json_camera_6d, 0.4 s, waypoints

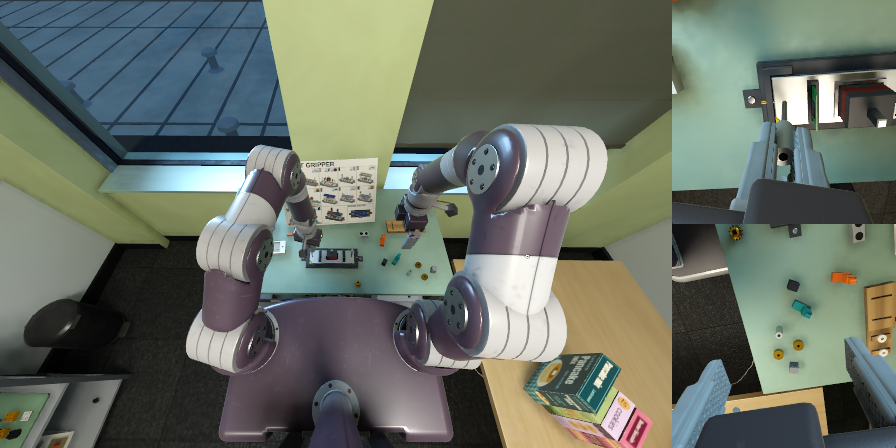R 210 21 692, -1 54 84, 0 -84 54, 94. L -100 92 887, 0 53 85, 96 23 -14, 15. Base. Head 0 58. Camera 911, 0 -53 -85
{"right": {"position": [0.210, 0.021, 0.692], "rotation": [-1.000, -0.005, -0.003, 0.003, -0.844, 0.537], "gripper": 0.094}, "left": {"position": [-0.100, 0.092, 0.887], "rotation": [0.266, -0.817, 0.512, 0.964, 0.227, -0.139], "gripper": 0.015}, "base": [0.000, 0.000, 0.000], "head": [0.001, 1.007]}

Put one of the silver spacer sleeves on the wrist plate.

{"right": {"position": [0.210, 0.021, 0.692], "rotation": [-1.000, -0.005, -0.003, 0.003, -0.843, 0.537], "gripper": 0.094}, "left": {"position": [-0.100, 0.100, 0.899], "rotation": [0.267, -0.817, 0.512, 0.964, 0.228, -0.139], "gripper": 0.000}, "base": [0.000, 0.000, 0.000], "head": [0.001, 1.007]}
